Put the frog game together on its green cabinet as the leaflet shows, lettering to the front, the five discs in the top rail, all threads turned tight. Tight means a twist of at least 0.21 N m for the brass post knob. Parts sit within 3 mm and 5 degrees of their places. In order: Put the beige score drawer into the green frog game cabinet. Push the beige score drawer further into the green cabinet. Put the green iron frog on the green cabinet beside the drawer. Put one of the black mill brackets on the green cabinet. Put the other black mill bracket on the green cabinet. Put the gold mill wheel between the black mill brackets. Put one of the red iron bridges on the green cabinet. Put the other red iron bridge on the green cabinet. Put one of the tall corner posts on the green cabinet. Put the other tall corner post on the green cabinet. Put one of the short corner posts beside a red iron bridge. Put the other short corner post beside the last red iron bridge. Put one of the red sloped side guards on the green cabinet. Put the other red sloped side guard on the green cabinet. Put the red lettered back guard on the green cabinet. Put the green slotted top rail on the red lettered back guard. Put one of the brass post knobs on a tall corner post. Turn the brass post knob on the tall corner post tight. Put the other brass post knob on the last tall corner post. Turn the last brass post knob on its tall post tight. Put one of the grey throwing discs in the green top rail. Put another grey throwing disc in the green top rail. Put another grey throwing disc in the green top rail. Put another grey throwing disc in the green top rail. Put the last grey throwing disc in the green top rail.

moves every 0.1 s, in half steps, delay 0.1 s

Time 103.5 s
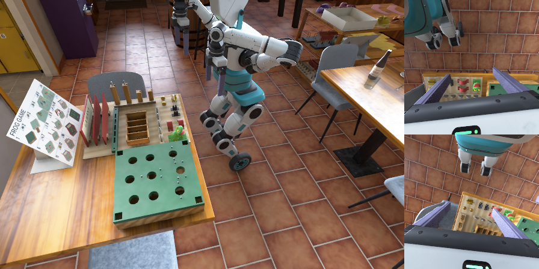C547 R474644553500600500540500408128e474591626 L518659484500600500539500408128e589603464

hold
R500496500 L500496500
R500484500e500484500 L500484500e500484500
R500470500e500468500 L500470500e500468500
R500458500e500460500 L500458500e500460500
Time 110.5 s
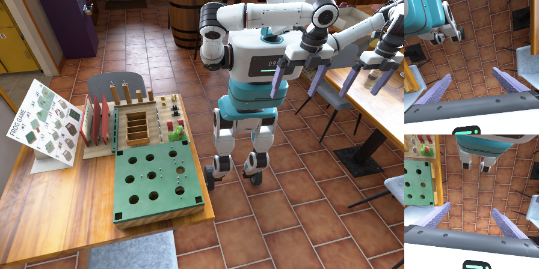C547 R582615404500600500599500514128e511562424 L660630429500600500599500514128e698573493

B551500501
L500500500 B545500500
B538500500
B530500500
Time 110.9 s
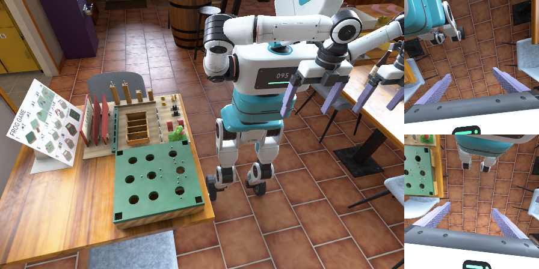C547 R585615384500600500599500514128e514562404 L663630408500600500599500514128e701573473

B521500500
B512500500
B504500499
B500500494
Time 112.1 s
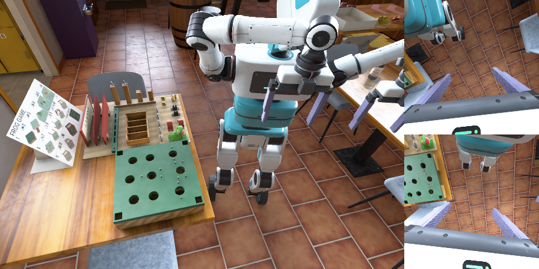C547 R563615378500600500599500490128e499562415 L644630383500600500599500490128e697573436

B500500427
R498500499 B500500424
B500500423
R499500502 B500500422
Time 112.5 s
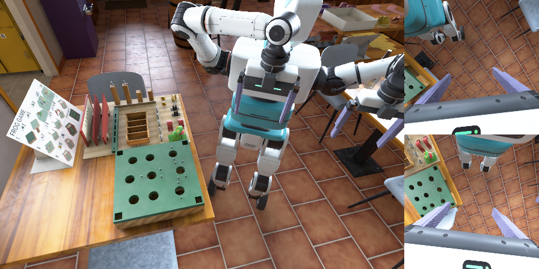C547 R542615384500600500594500467128e488562435 L622630370500600500594500467128e685573409

B500500422
B500500423
B500500426
B500500431
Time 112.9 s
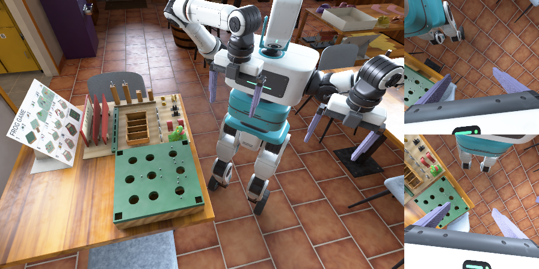C547 R522615395500600500584500445128e482562457 L597630362500600500584500445128e667573385

L500500500 B500500436
B500500442
B500500448
R501500498 B500500456
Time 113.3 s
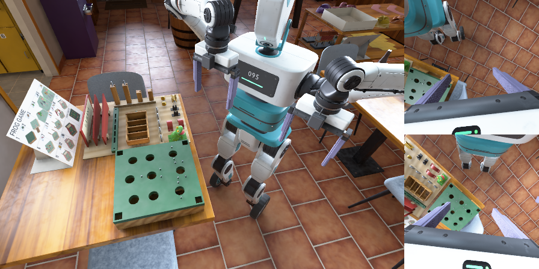C547 R509615407500600500572500431128e481562475 L576630361500600500572500431128e650573370

B500500465
L503500499 B500500474
B500500483
R503500499 L503500499 B500500492
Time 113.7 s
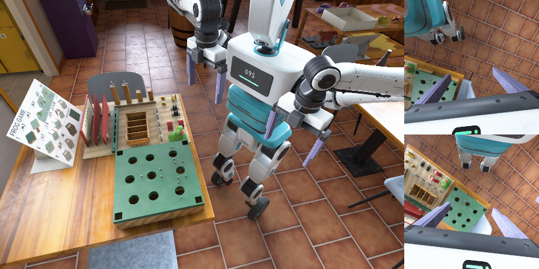C547 R504615413500600500566500425128e482562483 L567630361500600500566500425128e641573364

hold
hold
hold
hold
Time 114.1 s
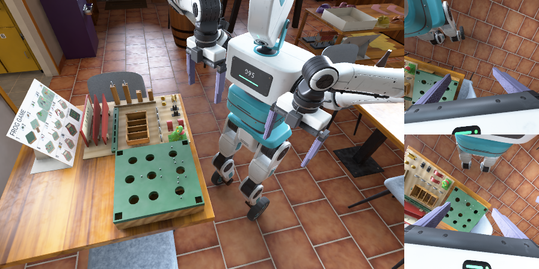C547 R504615413500600500566500425128e482562483 L567630361500600500566500425128e641573364

R492508507500502500497
R482518515500502500488
R465532528500504500500
R450546538500506500479
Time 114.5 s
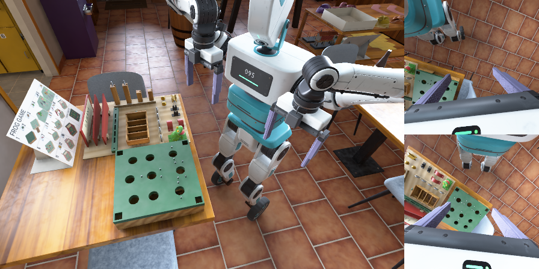C547 R500619416500600500564500423116e478564487 L567630361500600500566500425128e641573364

R441556547500508500500e457524554
R436560551500508500490e459526559
R436560551500508500500e460530560
R434560550500508500489e464534558
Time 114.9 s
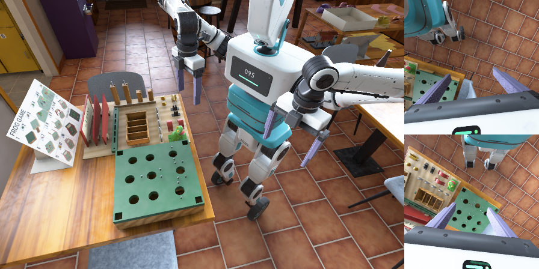C547 R486632427500600499560499420096e469570500 L567630361500600500566500425128e641573364

R433560551502510501500e469536558
R435560552502510501489e472538556
R436560551500508500500e477540556
R436560551500508500488
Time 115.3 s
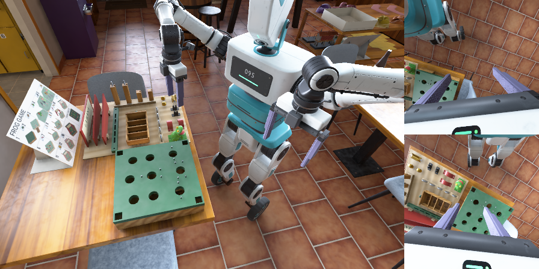C547 R472646438500600499554499416074e462579513 L567630361500600500566500425128e641574364

R435560552502510501500
R436560551502510501489
R436562551500508500500
R436560551500508500490e495538548
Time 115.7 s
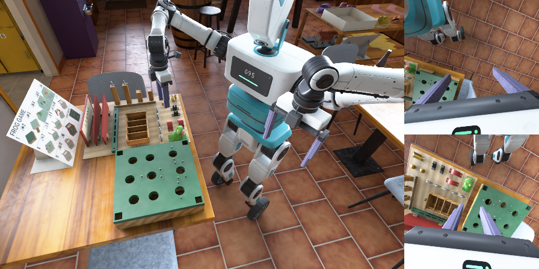C547 R457659450501600500548499412051e459589525 L567630361500600500566500425128e641574364

R436560551502510501500e498534543
R436560551501510503491e499536541
R436562551499510502500e499546538
R434560550500510500495e500548537
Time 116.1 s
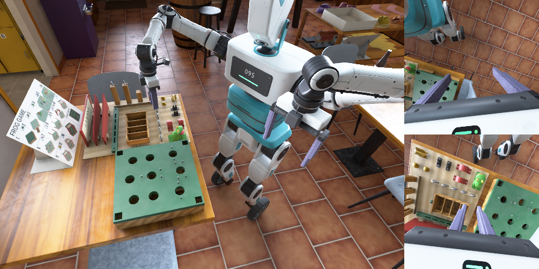C547 R443673462500600500541499409032e458598535 L567630361500600500566500425128e641574364

R434560550502510501500e500542528
R435560548501510503497
R435562548499510502500e503536523
R434562550499510502500e501534514
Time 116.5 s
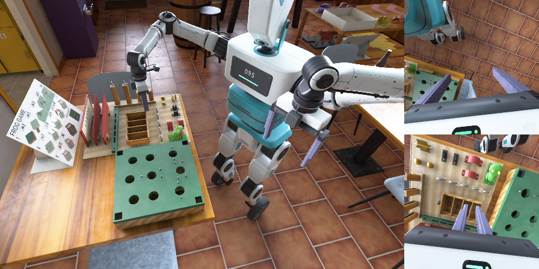C547 R429687473501600500534500406024e459607541 L567630361500600500566500425128e641574364

R435564548502510501500e499528506
R437566545502510501500e497522498
R442570540499510502500e493522492
R448570537499508502500e493522489
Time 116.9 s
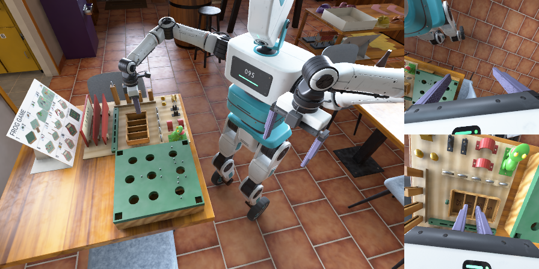C547 R415702483501600500526500404024e458613540 L567630361500600500566500425128e641574364

R466566527501506503500
R481560512
R493542505e495522493
R497524501
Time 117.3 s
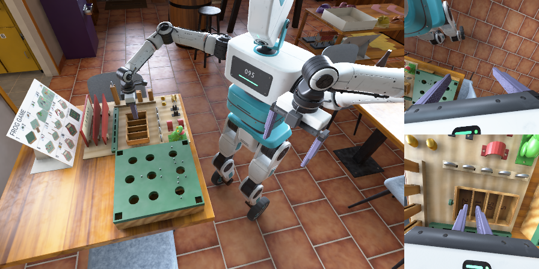C547 R410715487500600500524500403024e456617537 L567630361500600500566500425128e641574364

R500512500
hold
hold
hold
hold
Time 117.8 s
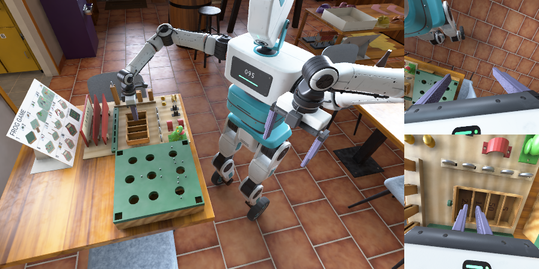C547 R410717487500600500524500403024e456618537 L567630361500600500566500425128e641574364

R501512498
R499524497
R501534498
R500538500
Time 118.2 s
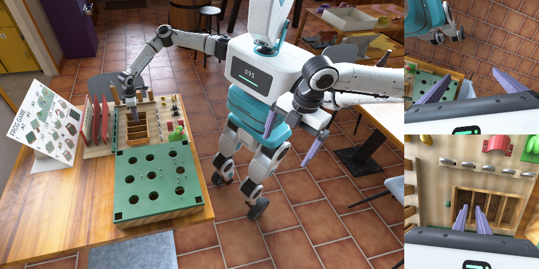C547 R410721487500600500524500403024e456620536 L567630361500600500566500425128e641574364

R500532500
R498520499
R500510500
hold
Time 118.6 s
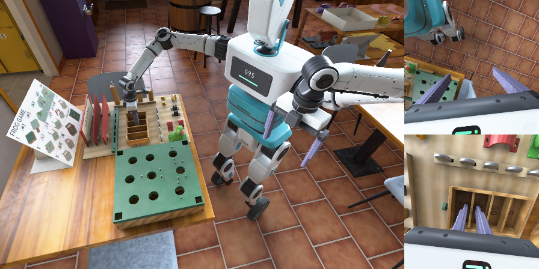C547 R410726487500600500524500403024e455622534 L567630361500600500566500425128e641574364

hold
R500500500500500500476
hold
hold
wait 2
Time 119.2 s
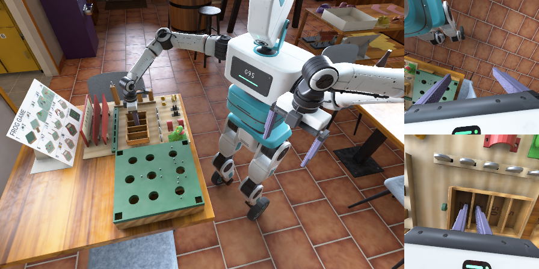C547 R410727487500600500524500403011e455622534 L567630361500600500566500425128e641574364

hold
hold
hold
R500486500
R503470499
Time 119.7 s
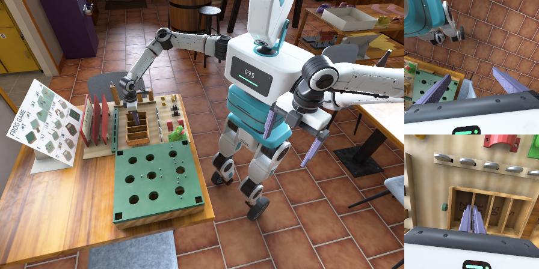C547 R410726487500600501524501403005e455622534 L567630361500600500566500425128e641574364

R517446491498506499500
R535428483498514499500
R554426474500520500500
R568434466500526500500
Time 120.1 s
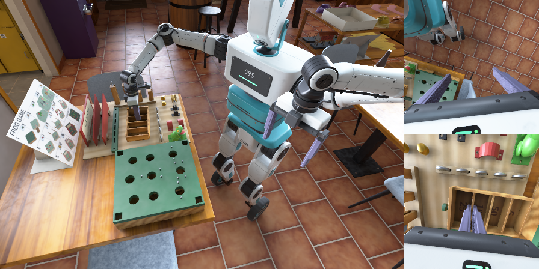C547 R417712483499600500514500401005e458617540 L567630361500600500566500425128e641574364

R578444462499530497500e509482517
R583452460499532497500e505482507
R587460458499532497500e502484501
R589468454499532497500
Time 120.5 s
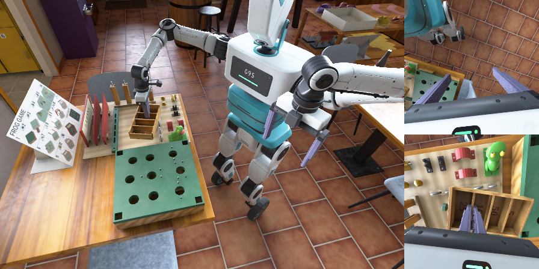C547 R435701474499600500490500400005e459613543 L567630361500600500566500425128e641574364

R588474452499532497500
R587478449498532499500
R588484447498532499500
R589488445498530499500e482484443
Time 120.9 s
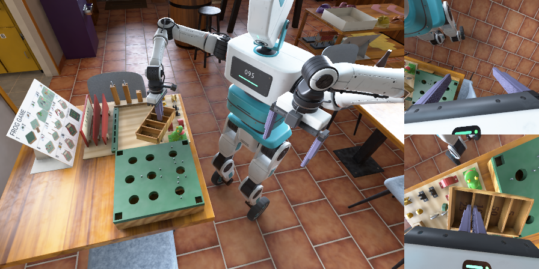C547 R455696463499600500466500406005e456611536 L567630361500600500566500425128e641574364

R589492445499530497500e482482432
R589494445499532497500e484482424
R588498444498532499500e487486419
R586498443497530501500e491488412
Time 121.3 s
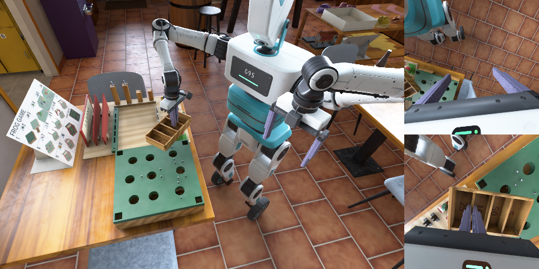C547 R474695451500600501445500416005e452607519 L567630361500600500566500425128e641573364

R588500444498530499500e496492407
R588500444498530499500e502492404
R588500444498530499500e511498398
R588502444498530499500e518498397
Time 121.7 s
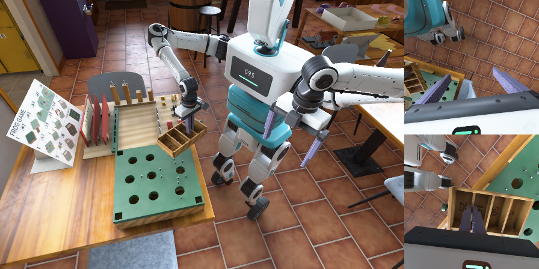C547 R494695438499600501427500431005e453605496 L567630361500600500566500425128e641573364

R588504444498530499500e528498396
R588504444498530499500
R588504447498530499500
R588506447498530499500
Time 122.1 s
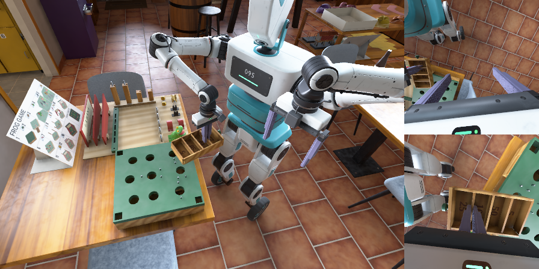C547 R514697426500600501413500450005e460606472 L567630361500600500566500425128e641573364

R587510446498528499500
R586518448498528499500
R578534453497526501500
R567552460499522502500
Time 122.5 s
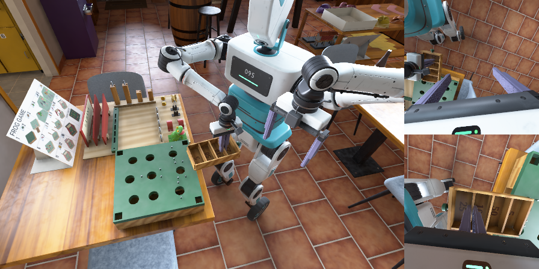C547 R533702414500600500405500470005e473611453 L567630361500600500566500425128e641573364

R543572474500514500500e544540456
R519584488498506499500
R504578498
R498564499
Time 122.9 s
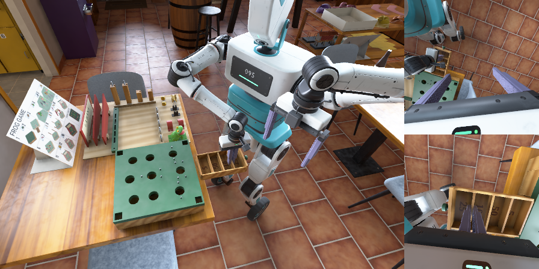C547 R539719410500600501403500476005e481621447 L567630361500600500566500425128e641573364

R498542499
R499524502
R499510502
R498504499
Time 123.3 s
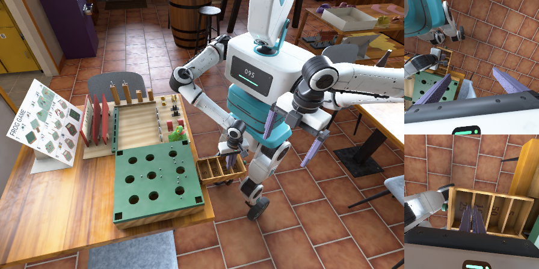C547 R539725410500600500403500476005e481625446 L567630361500600500566500425128e641573364

hold
hold
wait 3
R490500497499500502500
R481500493501500503500
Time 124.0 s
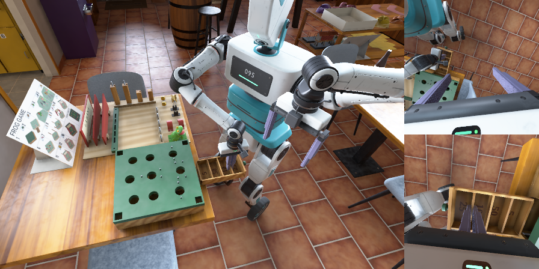C547 R539726410500600500403500476005e481625446 L567630361500600500566500425128e641573364

R474500492501502503500
R470500492
R466500492
R461498491
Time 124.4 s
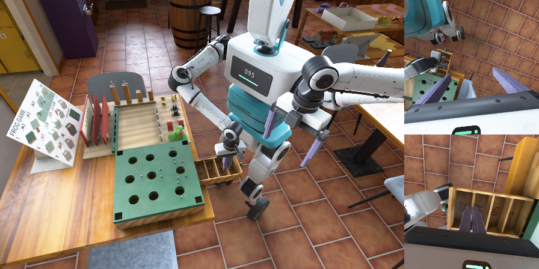C547 R532726409499600500403499477005e479625448 L567630361500600500566500425128e641573364

R449498489
R436500484
R426500480
R423498481
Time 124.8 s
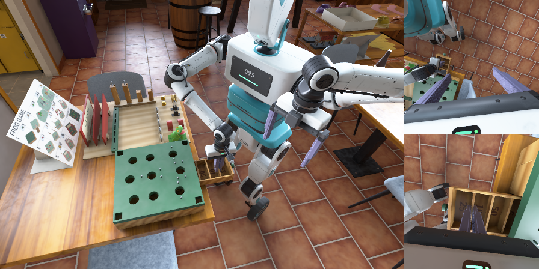C547 R520726406499600500403499477005e473624454 L567630361500600500566500425128e641573364

R431498483
R444500486499500502500
R462502490
R476500493
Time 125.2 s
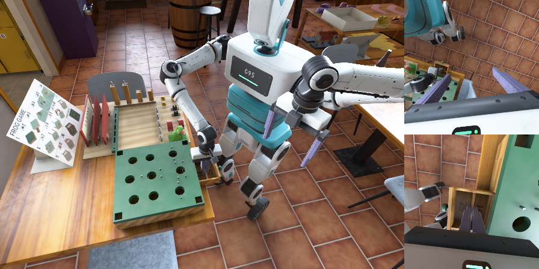C547 R506726402499600500403499477005e469624458 L567630361500600500566500425128e641573364

R490500497
hold
R500498500
hold
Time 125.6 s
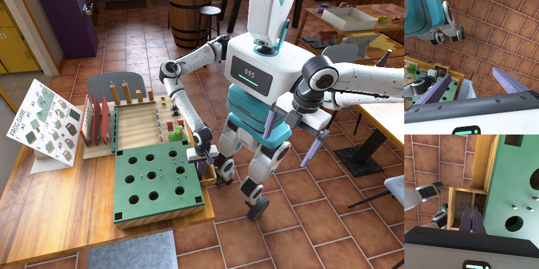C547 R504726402499600500403499477005e469624458 L567630361500600500566500425128e641573364

R500500500500500500514
hold
hold
hold
hold
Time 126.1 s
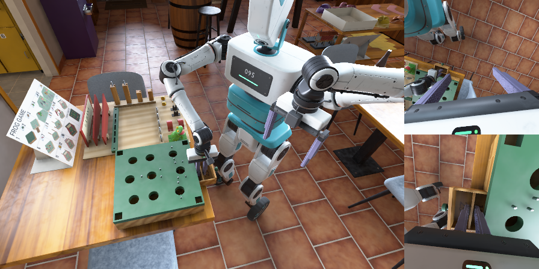C547 R504726402499600500403499477019e469624458 L567630361500600500566500425128e641573364

hold
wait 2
R499486502
R499470502
R500448500499500497500
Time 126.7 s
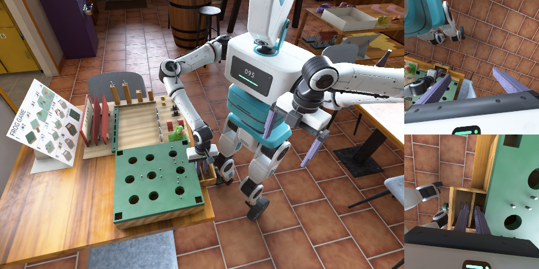C547 R504723402499600500403499477019e468622458 L567630361500600500566500425128e641573364

R504434500499500497496e491456511
R518442506
R540460511501500498489
R567480516
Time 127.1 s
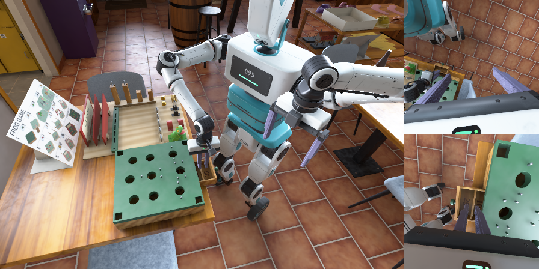C547 R508711403500600499403500477011e468615460 L567630361500600500566500425128e641573364

R585496521502500501489
R587508521
R577520519
R550546513
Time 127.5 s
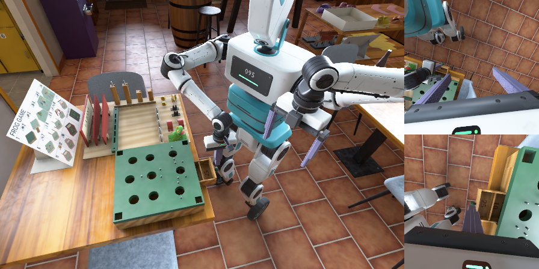C547 R526713407499600500403499477000e474615452 L567630361500600500566500425128e641573364

R522566506
R500564500
R486550496
R466528492
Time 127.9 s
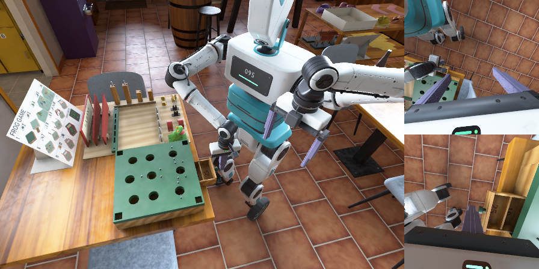C547 R528726408500600500403500477000e477624450 L567630361500600500566500425128e641573364

R447510488
R437500485
R437500485e479492520
R444500486e484492516
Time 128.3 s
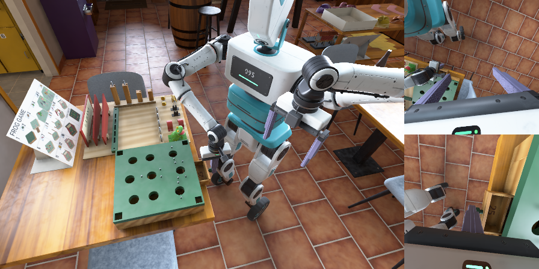C547 R515727405500600500403500477000e472623454 L567630361500600500566500425128e641573364

R454500487
R462500490
R472500493
R477500496
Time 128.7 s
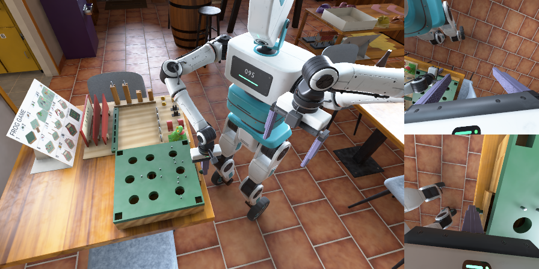C547 R507727402500600500403500477000e470623457 L567630361500600500566500425128e641573364

R483500497
hold
R498500499
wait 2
R512496503
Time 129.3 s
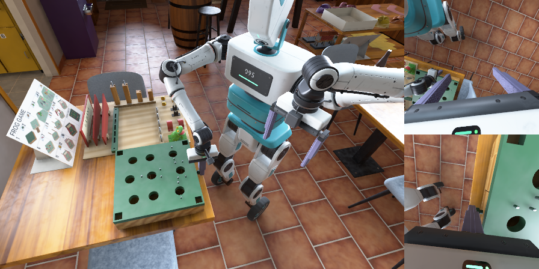C547 R505727402500600500403500477000e469623458 L567630361500600500566500425128e641573364

R523488504
R527464506
R524442507
R516436505
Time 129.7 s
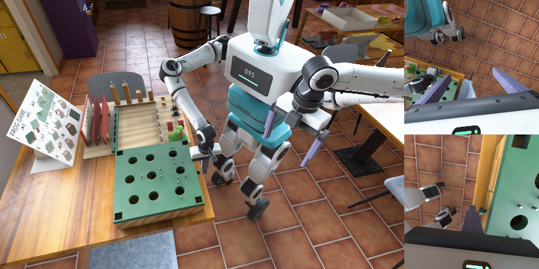C547 R509721403500600500403500477000e469619457 L567630361500600500566500425128e641573364

R512442503
R508460502
R504478505500498500510
R493484512500490500508
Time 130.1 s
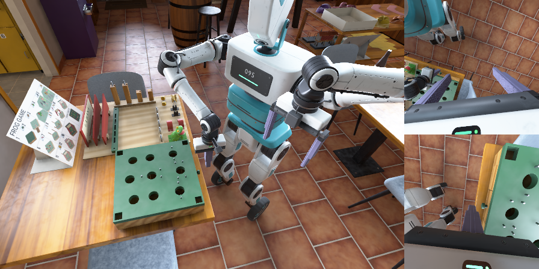C547 R512710404500600500403500476000e469613458 L567630361500600500566500425128e641573364

R484482520501484498515
R475476532501476498500
R465468540500468500525
R461466547500464500500
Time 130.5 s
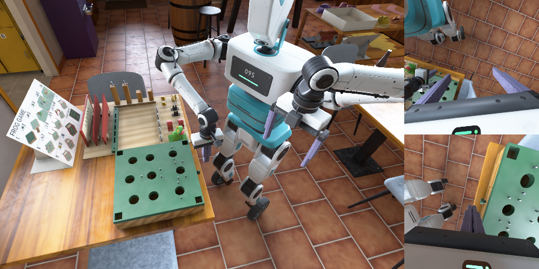C547 R507705409500600500408500462006e463609466 L567630361500600500566500425128e641573364

R461468551500462500525e473468558
R462470554502462501500e475472559
R460470553502464501510e475482564
R459474555500464500500e476488569
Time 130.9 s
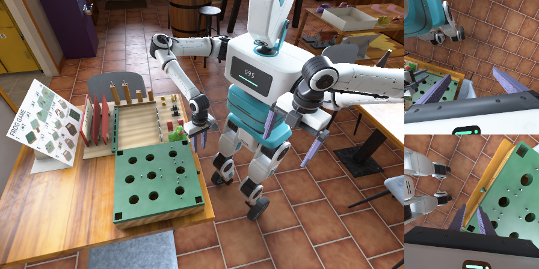C547 R499698421500600500422500437044e457603481 L567630361500600500566500425128e641573364

R460476558501464498509e481486572
R460476558503464499500e485486574
R460478558502462501509
R459480559502462501500
